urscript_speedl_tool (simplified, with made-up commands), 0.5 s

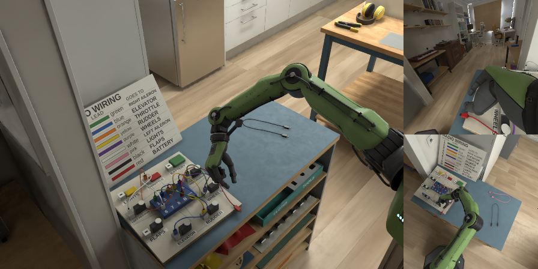R 52 938 830, 45 74 -49, -71 -4 -71, 8, tips 15 30 124, 16 63 125, 6 43 74, -10 40 66. Base. Camera 1941, -3 66 75, 100 4 0

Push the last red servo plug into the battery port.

speedl(in_tool([-0.049, -0.003, 0.053, 0.00, 0.00, 0.00]), a=5)
rq_move(233)
set_thumb([0.000, 0.000, 0.000])
set_index([0.000, 0.000, 0.000])
set_middle([0.000, 0.000, 0.000])
set_ring([0.000, 0.000, 0.000])
set_base([0.000, 0.000, 0.000])
